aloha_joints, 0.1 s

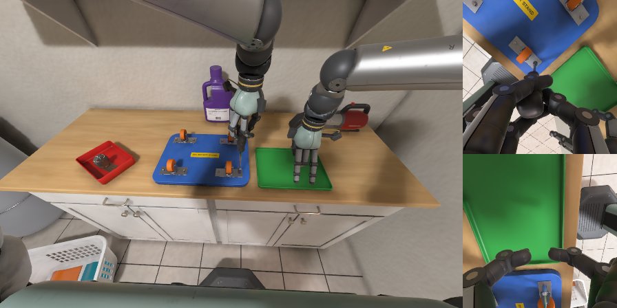R joints 130 36 -127 110 -68 26 -21, 506 -215 123, 0 1 -100, -100 1 0, 20, tips 0 -20 129, 23 102 129, 0 18 131, -23 99 132. L joints 146 -4 -132 92 -43 53 -42, 516 -26 233, 4 2 -100, 65 -76 1, 24, tips 0 10 145, 23 7 141, 0 -32 146, -23 10 141. Torso joints 697. Base. Camera 134 2 543, 68 3 -74, 4 -100 0
[2.557, -0.071, -2.299, 1.600, -0.753, 0.917, -0.736, 0.19, 0.000, 0.010, 0.145, 0.023, 0.007, 0.141, 0.000, -0.032, 0.146, -0.023, 0.010, 0.141, 2.271, 0.634, -2.222, 1.926, -1.183, 0.450, -0.364, 0.16, 0.000, -0.020, 0.129, 0.023, 0.102, 0.129, 0.000, 0.018, 0.131, -0.023, 0.099, 0.132, 0.697, 0.000, 0.000, 0.000]

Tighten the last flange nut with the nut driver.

[2.556, -0.047, -2.287, 1.635, -0.730, 0.886, -1.179, 0.07, 0.000, -0.003, 0.139, 0.023, 0.006, 0.141, 0.000, -0.007, 0.139, -0.023, 0.010, 0.141, 2.270, 0.633, -2.222, 1.925, -1.183, 0.450, -0.365, 0.16, 0.000, -0.020, 0.129, 0.023, 0.103, 0.129, 0.000, 0.018, 0.131, -0.023, 0.103, 0.128, 0.697, 0.000, 0.000, 0.000]
